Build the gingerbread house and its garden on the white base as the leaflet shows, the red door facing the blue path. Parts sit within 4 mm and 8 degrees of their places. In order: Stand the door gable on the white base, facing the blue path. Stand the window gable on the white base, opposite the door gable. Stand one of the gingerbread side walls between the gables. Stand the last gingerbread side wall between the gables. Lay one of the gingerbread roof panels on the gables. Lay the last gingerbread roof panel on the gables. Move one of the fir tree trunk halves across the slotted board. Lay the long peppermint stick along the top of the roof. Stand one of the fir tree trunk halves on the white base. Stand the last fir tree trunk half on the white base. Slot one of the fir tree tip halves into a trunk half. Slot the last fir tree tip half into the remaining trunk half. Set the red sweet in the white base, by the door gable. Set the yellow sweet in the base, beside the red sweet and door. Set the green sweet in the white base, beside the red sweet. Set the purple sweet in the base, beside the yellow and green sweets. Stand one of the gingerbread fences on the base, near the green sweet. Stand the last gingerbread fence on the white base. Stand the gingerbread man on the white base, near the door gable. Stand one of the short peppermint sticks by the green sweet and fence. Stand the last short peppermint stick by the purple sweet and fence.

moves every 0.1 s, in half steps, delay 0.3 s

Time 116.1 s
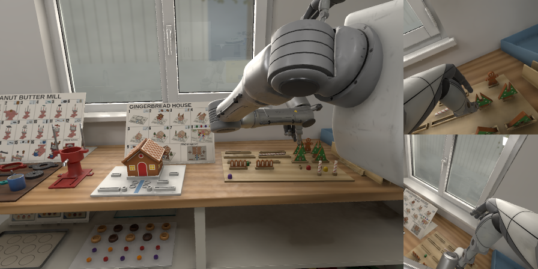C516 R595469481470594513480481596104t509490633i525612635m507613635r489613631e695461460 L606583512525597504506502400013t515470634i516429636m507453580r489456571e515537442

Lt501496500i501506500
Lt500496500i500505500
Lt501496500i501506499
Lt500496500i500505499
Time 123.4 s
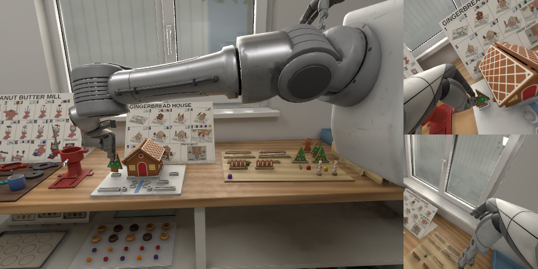C516 R595469481470594513480481596104t509490633i525612635m507613635r489613631e695461460 L407583473509599505507505400000t517460634i518443635m507451568r489453560e447509373

L503496499t500487496
Lt500487496
Lt500487496
L504500498501502498500t500486495
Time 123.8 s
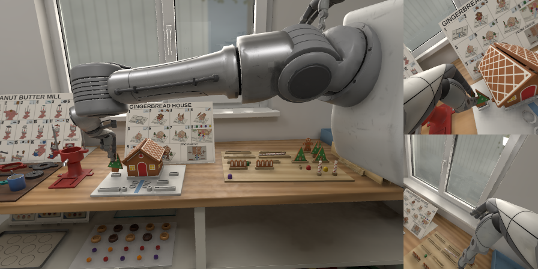C516 R595469481470594513480481596104t509490633i525612635m507613635r489613631e695461460 L408582473509599505507505400000t517460634i518443635m507451568r489453560e447508373

L504502498499504497500t500486495
L502506497499502497500t500486495
L503506499t500487496
L505504499t500487496
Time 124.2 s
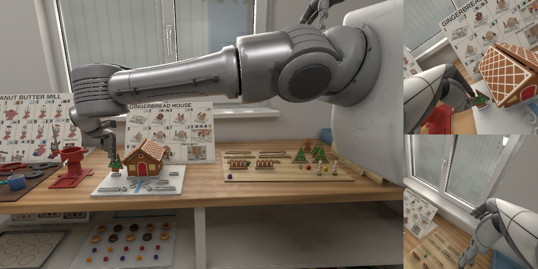C516 R595469481470594513480481596104t509490633i525612635m507613635r489613631e695461460 L408583473510599505506505400000t517460634i518443635m507451568r489453560e447509373

L505502499500500500500t500487496
L499502497500500493500t500486495
L492506498500500484500t500486495
L485508498500500481500t500486495
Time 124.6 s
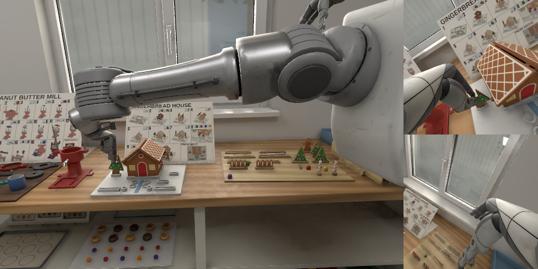C516 R594469481470594513480481596104t509490633i525612635m507613635r489613631e695461460 L408585473511599505506504400000t517460634i518443635m507451568r489453560e447510374

L488510500500500481500t500487495
L494506499499500486500t500487496
Lt500487496
L503496495t500487496
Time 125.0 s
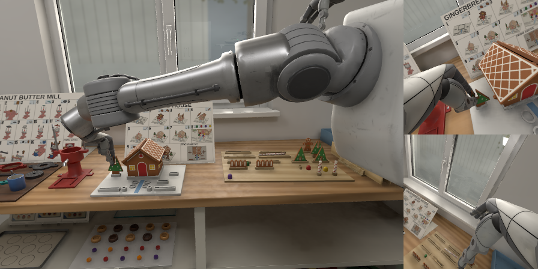C516 R594469481470594513480481596104t509490633i525612635m507613635r489613631e695461460 L406587473522597505506504400000t517460634i518443635m507451568r489453560e449515380

Lt500486495
L504496498500500500500t500486495
L503498499t500486495
Lt500487495
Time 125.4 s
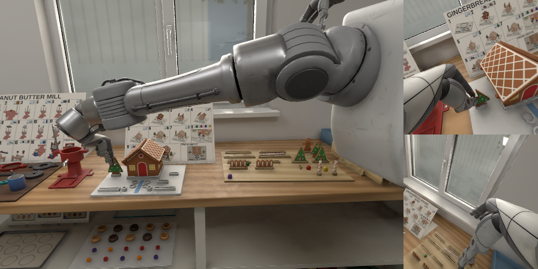C516 R595469481470594513480481596104t509490633i525612635m507613635r489613631e695461460 L405587473527596505506503400000t517460634i518443635m507451568r489453560e451517386

L504496498t500487495
Lt500487496
Lt500486496
Lt500486496
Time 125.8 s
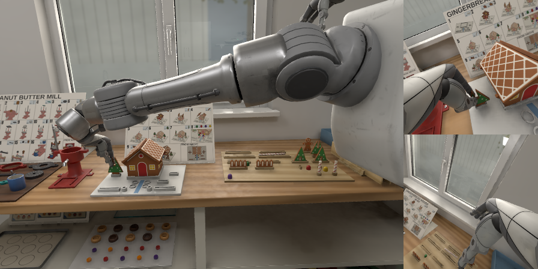C516 R594469482470594513480481596104t509490633i525612635m507613635r489613631e695461460 L405588473527596505506503400000t517460634i518443635m507451568r489453560e452517387

Lt500488496i502512496
L504498498t500495498i501505498
L504498498t500501500i500501500
L504498498i500500499
